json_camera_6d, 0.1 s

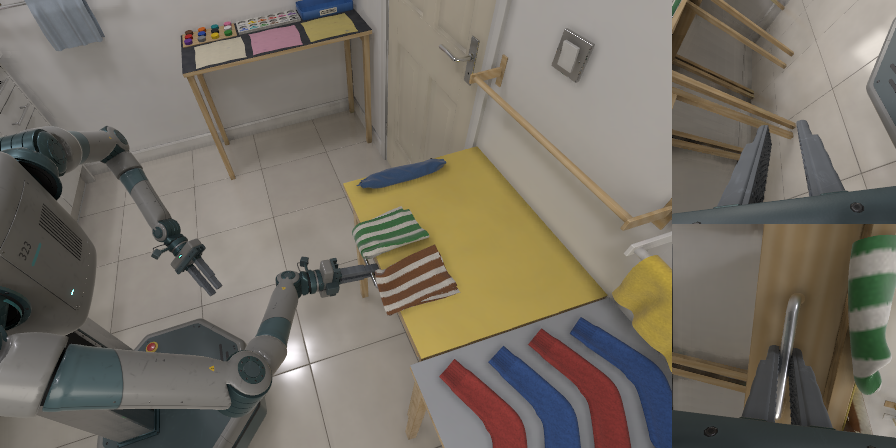R 113 138 1115, 95 -14 27, 11 -68 -73, 12. L -403 214 1231, 66 75 -9, -64 63 44, 30. Base. Camera 1641, -9 -63 -77
{"right": {"position": [0.113, 0.138, 1.115], "rotation": [-0.285, -0.723, 0.629, 0.107, -0.676, -0.729], "gripper": 0.012}, "left": {"position": [-0.403, 0.214, 1.231], "rotation": [-0.385, 0.228, -0.894, -0.645, 0.627, 0.438], "gripper": 0.030}, "base": [0.000, 0.000, 0.000]}

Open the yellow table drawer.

{"right": {"position": [0.101, 0.141, 1.114], "rotation": [-0.286, -0.723, 0.629, 0.106, -0.676, -0.729], "gripper": 0.000}, "left": {"position": [-0.403, 0.214, 1.231], "rotation": [-0.385, 0.229, -0.894, -0.645, 0.626, 0.438], "gripper": 0.030}, "base": [0.000, 0.000, 0.000]}
